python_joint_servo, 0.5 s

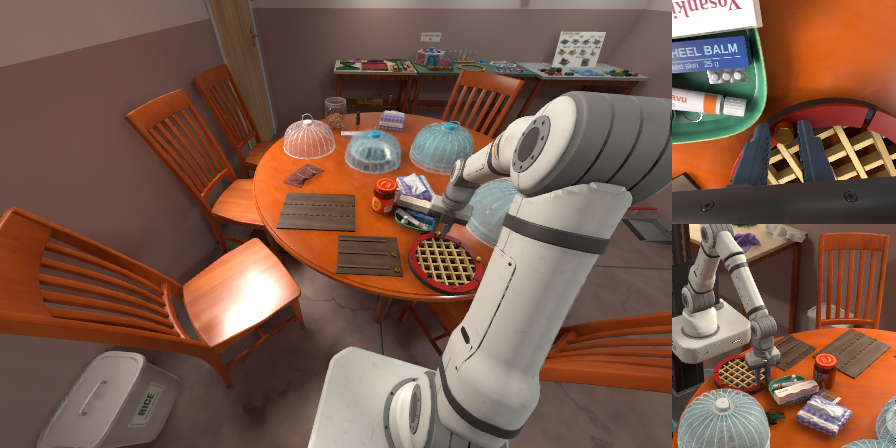R joints 3 24 107 0 48 10, 559 -26 42, -1 0 -100, -22 -98 0, 22. Torso joints 325. Camera 1 171 597, 66 18 -73, 26 -96 0
arm.servo_j([0.054, 0.426, 1.875, 0.004, 0.846, 0.167])
arm.gripper.move(0.022)
torso.move(0.325)

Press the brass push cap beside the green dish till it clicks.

arm.servo_j([0.054, 0.409, 1.864, 0.004, 0.874, 0.167])
arm.gripper.move(0.000)
